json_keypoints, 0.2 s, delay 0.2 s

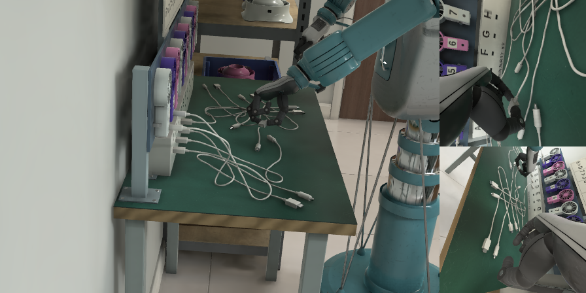R 328 -325 101, 34 -20 -92, 51 86 0, 15, tips 18 26 106, 17 68 108, 7 43 74. L 433 120 36, 17 52 -84, -95 30 0, 5, tips 18 -33 106, 18 -61 107, 6 -45 62. Base. Camera 453 1626 605, 5 -92 -39, -99 -8 6
{"right": {"points": [286.3, -301.0, 210.6, 318.9, -340.3, 100.6, 336.5, -310.3, 100.6], "thumb": [17.6, 25.8, 106.5], "index": [17.1, 67.9, 107.7], "middle": [6.6, 43.2, 74.2]}, "left": {"points": [412.9, 58.2, 136.4, 421.1, 124.1, 35.8, 444.7, 116.7, 35.9], "thumb": [17.8, -33.1, 106.2], "index": [18.0, -60.9, 107.3], "middle": [6.3, -44.7, 62.5]}, "base": [0.0, 0.0, 0.000]}

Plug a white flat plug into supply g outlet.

{"right": {"points": [286.3, -300.9, 210.5, 318.8, -340.4, 100.5, 336.6, -310.1, 100.5], "thumb": [17.9, 25.3, 106.2], "index": [17.1, 67.9, 107.6], "middle": [6.6, 43.2, 74.3]}, "left": {"points": [397.6, 11.0, 144.6, 426.2, 69.0, 43.1, 442.6, 57.5, 43.1], "thumb": [18.2, -42.0, 101.3], "index": [20.0, -51.9, 102.3], "middle": [6.3, -44.8, 62.5]}}
